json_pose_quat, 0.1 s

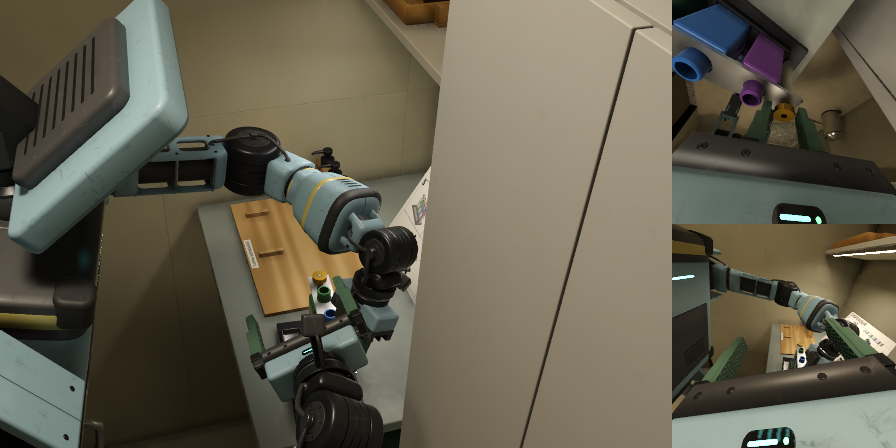R 370 -91 410, -8 99 -7, 94 10 34, 110. L 467 56 146, -33 -15 -93, 38 -93 2, 34. Base. Camera 282 -795 1081, 15 78 -60, 98 -17 2
{"right": {"position": [0.370, -0.091, 0.410], "rotation": [0.416, -0.395, -0.614, -0.541], "gripper": 0.110}, "left": {"position": [0.467, 0.056, 0.146], "rotation": [0.043, 0.965, 0.187, -0.178], "gripper": 0.034}, "base": [0.000, 0.000, 0.000]}

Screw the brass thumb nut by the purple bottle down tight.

{"left": {"position": [0.466, 0.054, 0.146], "rotation": [0.042, 0.965, 0.193, -0.173], "gripper": 0.041}}
